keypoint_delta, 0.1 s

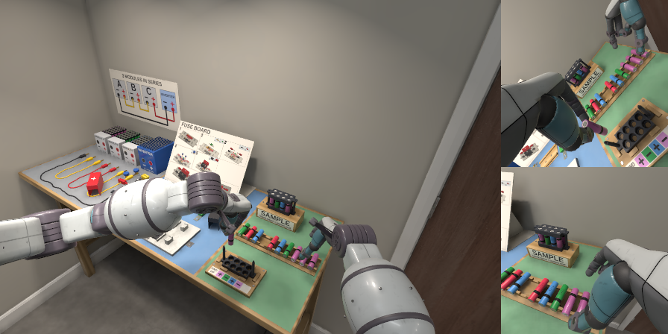R 219 667 655, -41 88 24, 47 -3 88, 56, tips 22 5 153, 21 110 155, 9 54 93. L -37 600 649, -17 96 21, -67 4 -74, 4, tips 23 -40 153, 24 -74 155, 9 -56 78. Base. Camera 1622, 2 50 86, 100 -4 0

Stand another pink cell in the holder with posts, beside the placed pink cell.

R505519504498499492508505497t500500500i500500500m500500499 L500505500503499503497500496t501490497i502511497m500501501 B500500500
